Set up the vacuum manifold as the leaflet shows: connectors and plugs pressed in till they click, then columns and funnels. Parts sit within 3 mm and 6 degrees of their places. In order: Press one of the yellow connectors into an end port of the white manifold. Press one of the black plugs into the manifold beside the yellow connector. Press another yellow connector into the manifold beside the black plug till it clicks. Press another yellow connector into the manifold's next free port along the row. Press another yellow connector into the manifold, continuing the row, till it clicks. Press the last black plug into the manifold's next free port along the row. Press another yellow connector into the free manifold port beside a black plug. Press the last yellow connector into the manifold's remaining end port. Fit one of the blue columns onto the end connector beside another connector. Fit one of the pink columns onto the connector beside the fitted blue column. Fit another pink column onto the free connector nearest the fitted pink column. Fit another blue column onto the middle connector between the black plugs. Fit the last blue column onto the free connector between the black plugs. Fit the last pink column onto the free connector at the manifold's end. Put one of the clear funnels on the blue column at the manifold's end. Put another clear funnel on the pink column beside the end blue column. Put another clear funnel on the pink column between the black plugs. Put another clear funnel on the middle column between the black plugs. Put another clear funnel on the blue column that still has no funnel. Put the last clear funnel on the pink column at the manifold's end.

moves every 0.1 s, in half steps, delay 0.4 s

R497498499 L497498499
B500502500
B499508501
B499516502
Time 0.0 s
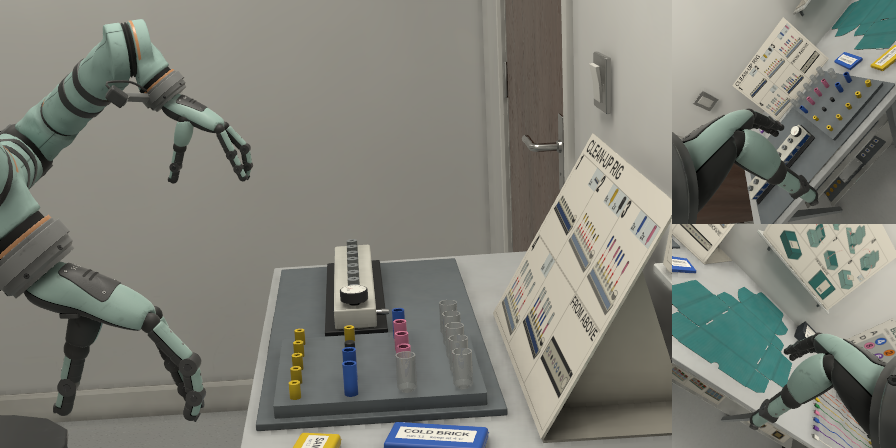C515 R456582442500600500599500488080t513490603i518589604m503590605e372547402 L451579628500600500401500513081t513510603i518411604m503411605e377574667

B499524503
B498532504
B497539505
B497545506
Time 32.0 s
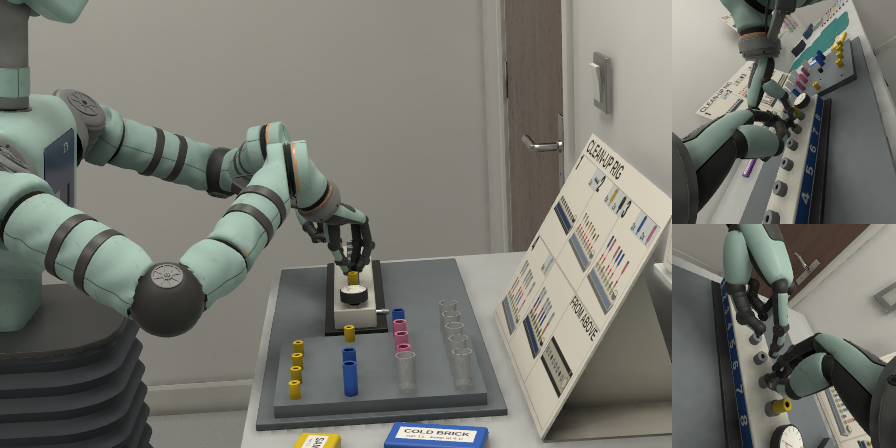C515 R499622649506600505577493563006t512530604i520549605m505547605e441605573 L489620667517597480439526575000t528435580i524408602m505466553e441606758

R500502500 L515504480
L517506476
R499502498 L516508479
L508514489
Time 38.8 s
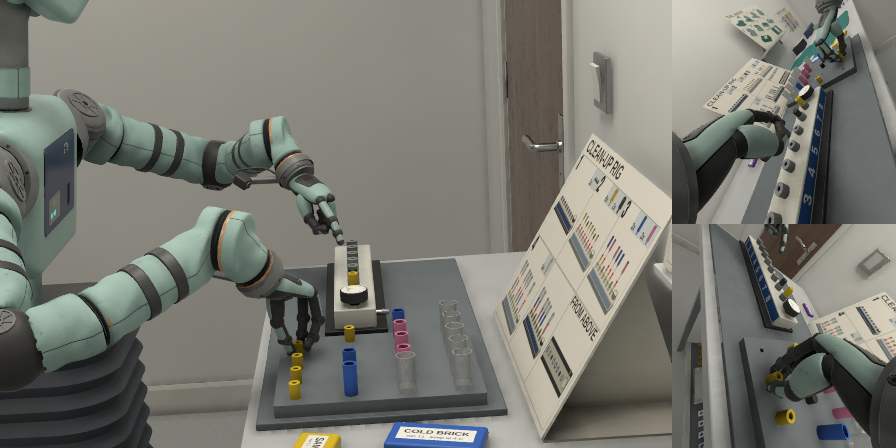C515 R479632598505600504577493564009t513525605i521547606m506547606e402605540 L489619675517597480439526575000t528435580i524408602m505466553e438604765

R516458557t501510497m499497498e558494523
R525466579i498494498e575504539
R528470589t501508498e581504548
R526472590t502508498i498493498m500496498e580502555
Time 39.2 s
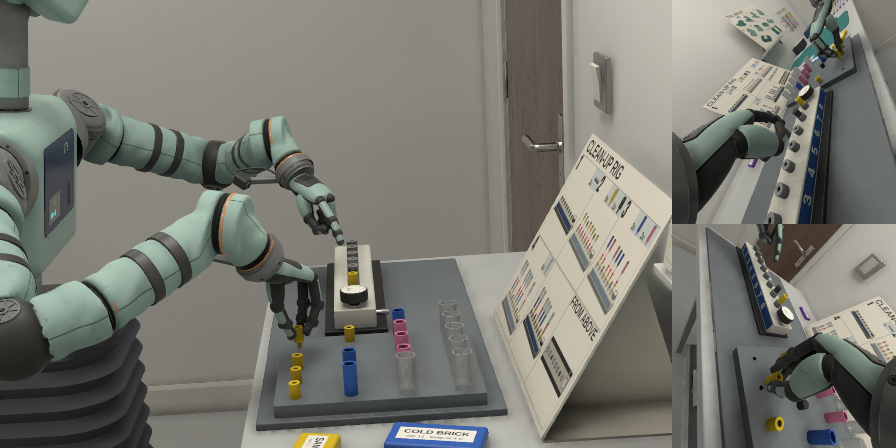C515 R480625601505600504577493564007t512527605i521546606m506546606e404602540 L489619675517597480439526575000t528435580i524408602m505466553e438604765

R526474590t502510497i498493497
R526474590i498492497m500495497
R526474590t502512496
R527476587
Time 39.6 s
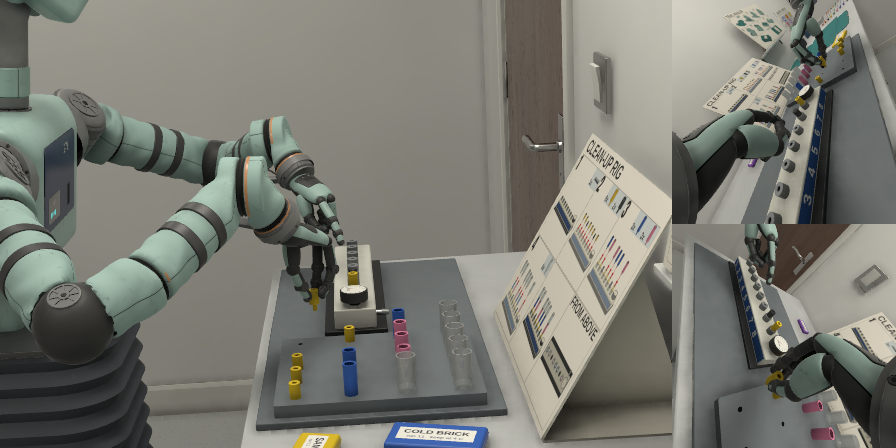C515 R486619618505600504577494563006t512527604i521546606m505547605e419601547 L489620675517597480439526575000t528435580i524408602m505466553e437604765

R525486584
R525498579e541508571
R519504566
R514504551
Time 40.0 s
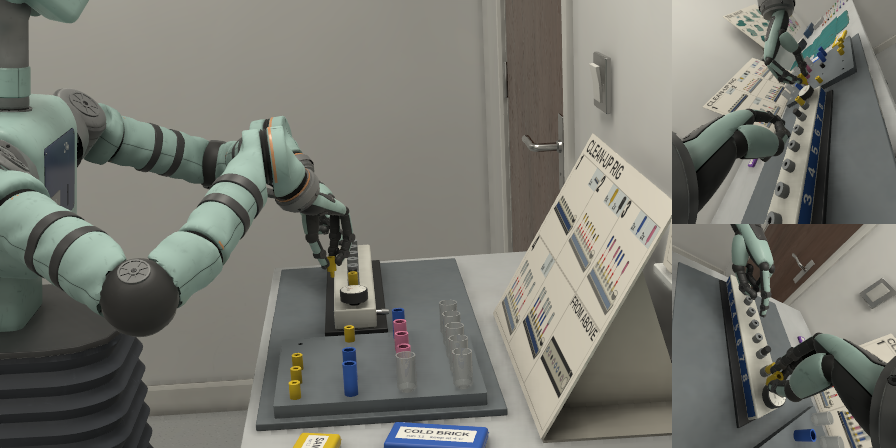C515 R492614638505600504577494564006t512527604i521546606m505546605e435599561 L489619675517597480439526575000t528435580i524408602m505466553e437604765

R508508536
R503512521
R502510508
R501508502
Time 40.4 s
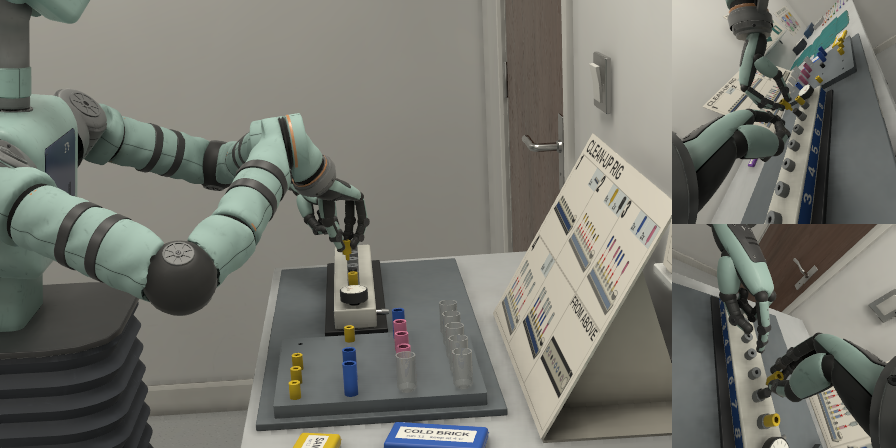C515 R498614654505600504577494564006t512528604i521546606m505546605e445599576 L489620675517597480439526575000t528435580i524408602m505466553e438604766

hold
hold
hold
hold
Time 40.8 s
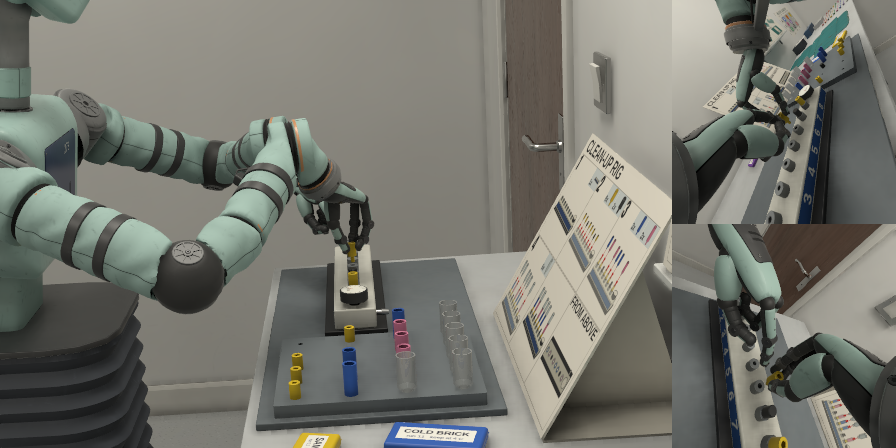C515 R499616658505600504577493564006t512528604i521546606m505546605e447600581 L489619675517597480439526575000t528435580i524408602m505466553e437604766

hold
R496496497
hold
R496498497
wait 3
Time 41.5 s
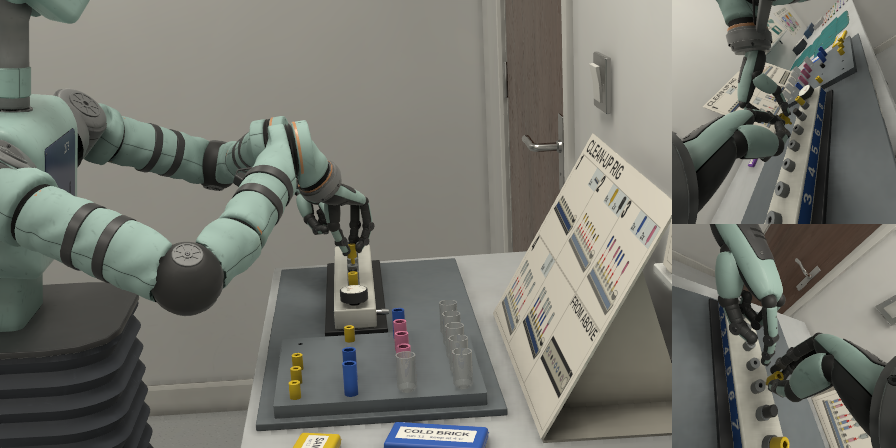C515 R499617658505600504577493564006t512528604i521546606m505546605e446601580 L489619675517597480439526575000t528435580i524408602m505466553e437604766

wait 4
R500502500504500503500
R500508500507500505500t503512497m500495498
R499508498507500505500
R497506499507500505500
R497506499
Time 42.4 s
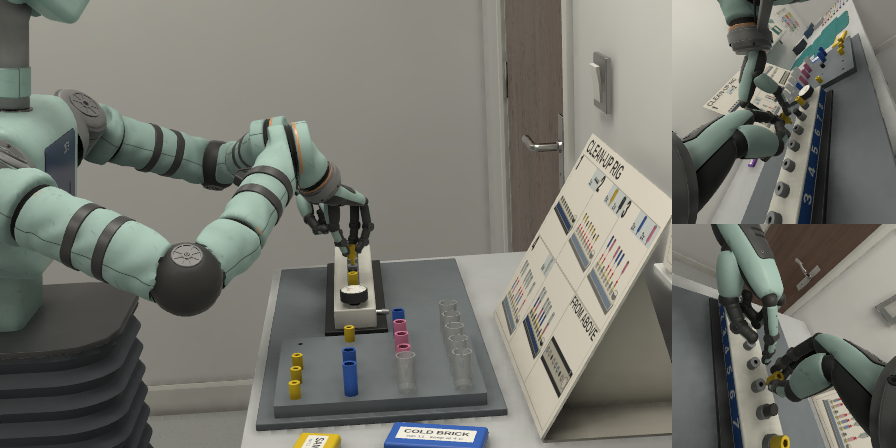C515 R499617658505600505577493564006t512528604i521546606m505546605e446601580 L489619675517597480439526575000t528435580i524408602m505466553e437604766

R497506499
R498504501
R498504501
R499506498
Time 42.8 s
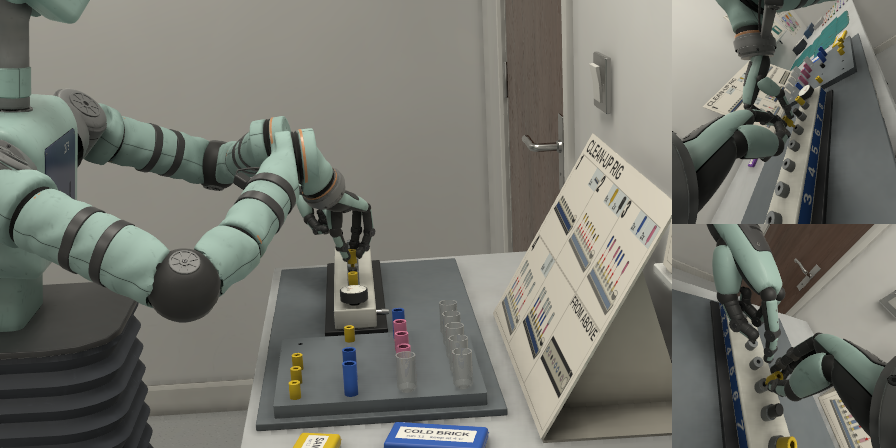C515 R499619658501600509577493563006t513527605i521546606m506546605e445603580 L489619675517597480439526575000t528435580i524408602m505466553e437604766

R499506498
hold
hold
L506500490
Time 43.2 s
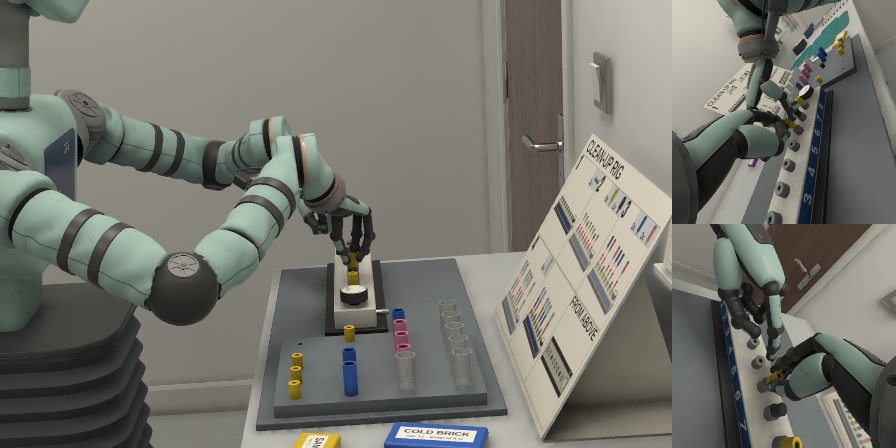C515 R499621658501600510577493563006t513527605i521546606m506546605e445604580 L489619675517597480439526575000t528435580i524408602m505466553e437604766

L515502480
R499504498 L517504476500498500500
L515506477
L509514487
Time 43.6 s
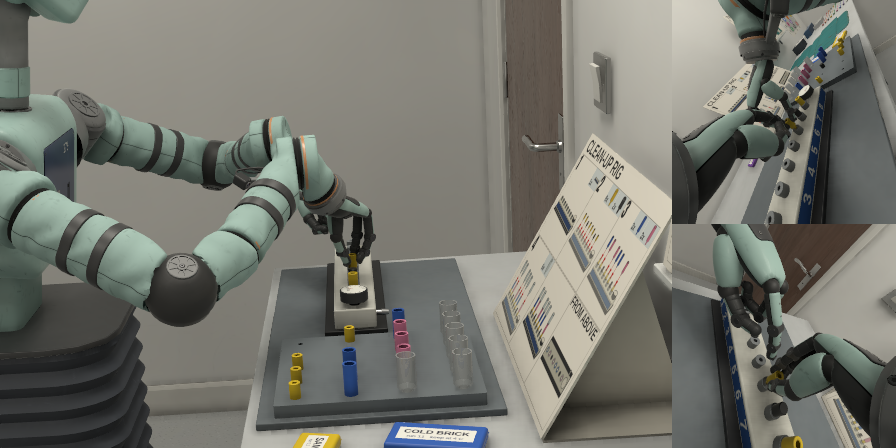C515 R499621658501599510577493563006t513527605i521546606m506546605e445604580 L489619675517597480439526575000t528435580i524408602m505466553e437604765

L501522497
R498506501 L495528504
R498506501 L493534508
R498506501 L494542510i499504502
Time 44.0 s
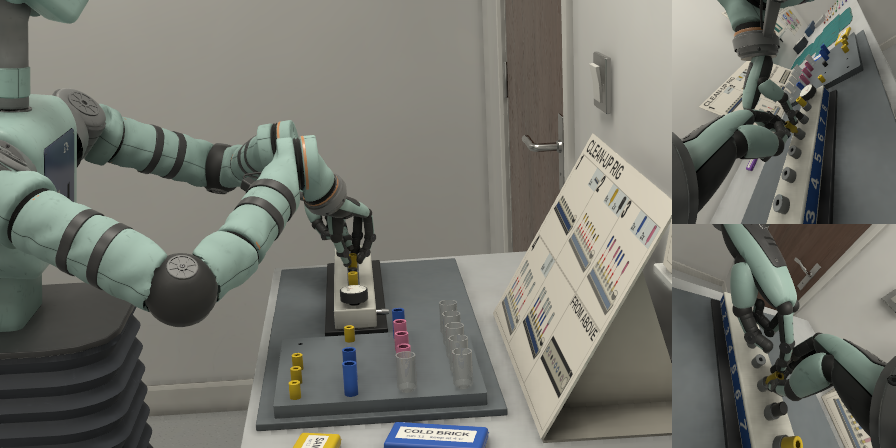C515 R499621658501599510577493563006t513527605i521546606m506546605e445604580 L493621671516597480438526574000t528435580i524408602m505466553e440605760

R497508504 L494546510i499508504
L495548509i499513507
R499506503 L499544507507500505500i499518510
L499536503i498522512
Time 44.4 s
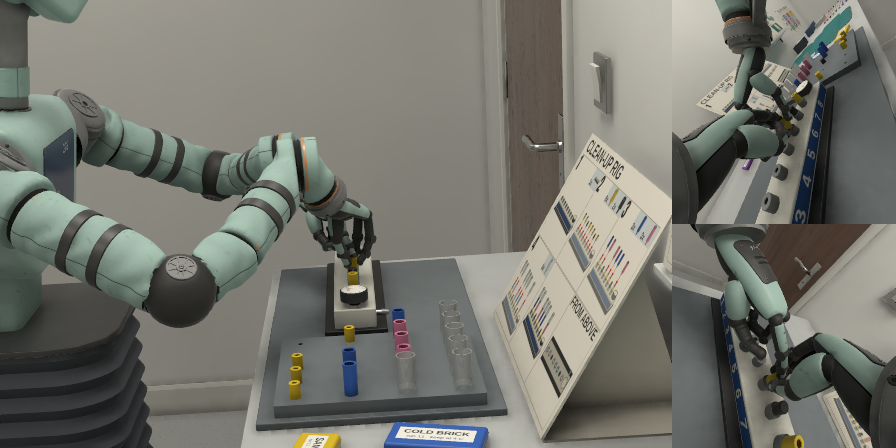C515 R499622658501600510577493563006t513528605i521546606m506546605e444605580 L492626671518596478439528574000t528435580i525398597m505466553e438608761

Li498527515
Li497531517
Li497534518
Rt503509497i498495498m499496498 L503522496i497537518
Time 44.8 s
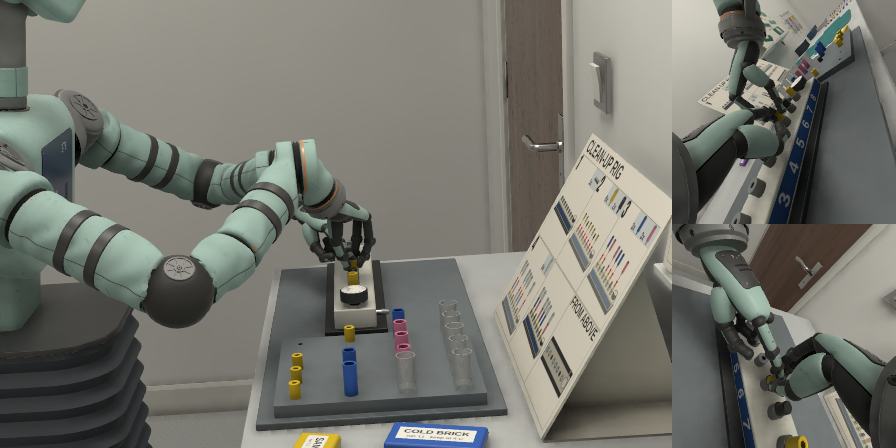C515 R499623658501600510577493563006t512528605i521546606m506547605e444605580 L491631673520595475439532573000t528435580i526385588m505466553e433613763

R501500497t501503499i499498499m500499499 L508504489i497540518e523490478
Rt500499500i500501500m500501500 L514484482i497541517
Rt500499500i500501500m500502500 L516472479i497539514
R501498497t500498500i500502500m500502500 L514466482i496534509
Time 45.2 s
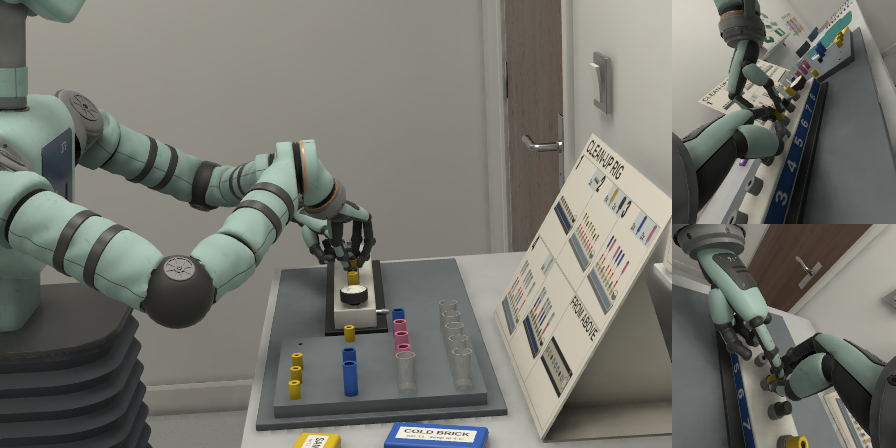C515 R499623658501600510577493563006t512528605i521546606m506547605e444605580 L491631673520594474440533573000t528435580i526387589m505466553e433613763

Rt500498500i500502500m500503500 L502470495i495532505
Rt500495500i500506499m500506500 L492474506
Rt500490500i501514499m500511500 L485480514i498514500
R495492503t501490500i499515499m500512500 L482484518i501491499
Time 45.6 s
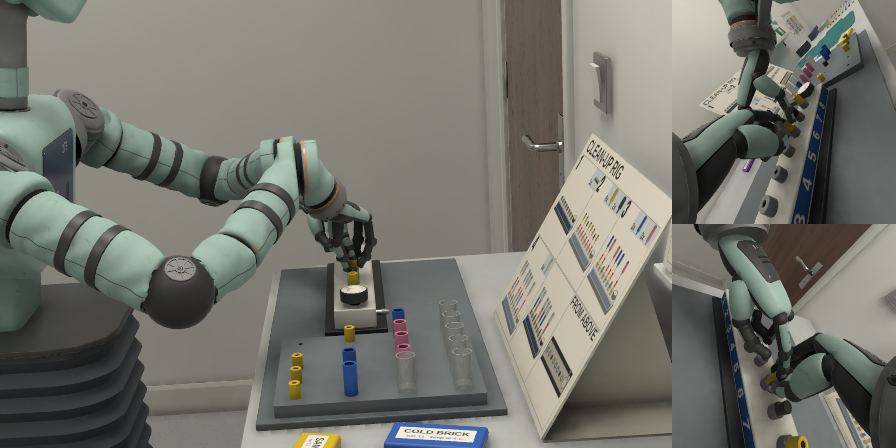C515 R499623658501600510577493563009t512526605i521548606m506548605e444605580 L494625670518595476439530573000t528435580i525410603m505466553e437610760

R496484500t501494500i499510500 L484490530i502480497
R497476495i499503500 L484494541i502479497
R492470479 L486496545i502485497
R486468458t500501500 L491498540i501492498
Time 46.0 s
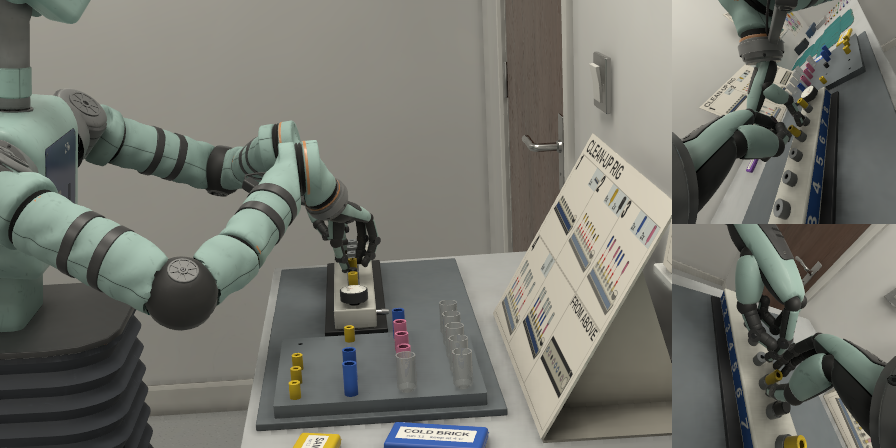C515 R499622658501600510577493563029t512518605i521560605m506558605e444605580 L492620672517596479438527574000t528436581i521431606m505466553e440605761

R478480433497500499500 L492498529
R472492416e462502436 L494498519
R471498407e452506432 L496498511
R473500407497500499500e447500432 L498498505
